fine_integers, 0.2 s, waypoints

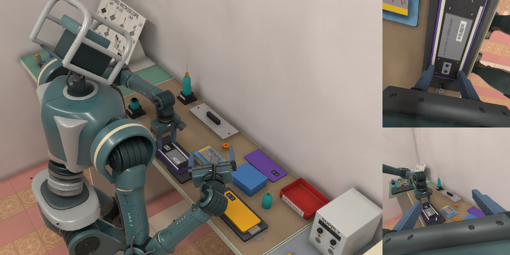R 300 -290 275, 58 81 -7, 81 -56 20, 110. L 347 53 42, 0 0 -100, -100 0 0, 52. Base. Camera -321 -1067 1203, 44 63 -64, 82 -57 0
29994,-28983,27497,-16684,-10873,-17278,11000,34661,5308,4178,22222,-22144,17,5168,0,0,0

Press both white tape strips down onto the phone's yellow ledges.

29994,-28977,27505,-16683,-10877,-17280,11000,34676,5319,2456,22213,-22147,24,5168,-2,-2,0
